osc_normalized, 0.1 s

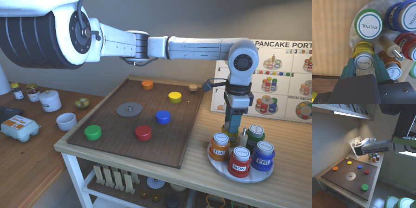R 652 -310 87, 0 0 -100, -96 -28 0, 42. Base. Camera 51 -287 531, 79 31 -54, 33 -94 -5

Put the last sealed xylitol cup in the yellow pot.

[0.000, 0.000, 0.000, 0.000, 0.000, 0.000, -0.20, 0.000, 0.000, 0.000]
